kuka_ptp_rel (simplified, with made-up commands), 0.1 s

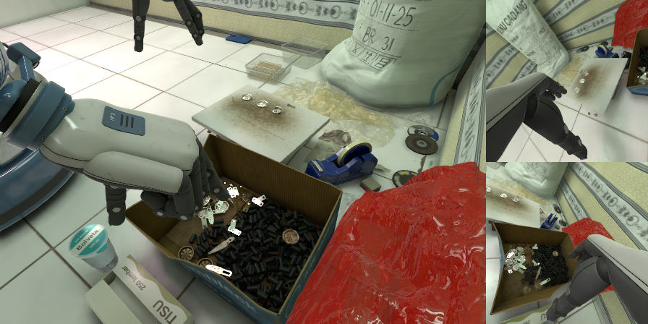R joints -7 46 -11 97 32 -44 19, 602 -492 260, 0 0 -100, 100 0 0, 97, tips 21 -16 175, 22 143 178, 9 62 106, -14 57 94, -31 56 86. L joints 9 9 -36 103 -10 -75 38, 639 28 313, 0 0 -100, -100 0 0, 136, tips 21 15 175, 30 -148 177, 6 -149 178, -18 -150 173, -40 -147 146. Torso joints 42. Camera 653 -756 578, 16 70 -70, 97 -26 -3

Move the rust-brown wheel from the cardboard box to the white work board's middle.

R: GRIP(97.1)
L: PTP_REL {A1 0.02, A2 -0.02, A3 -0.01, A4 -0.05, A5 -0.02, A6 0.04, A7 0.01}
SET_torso({t1 -7.2})
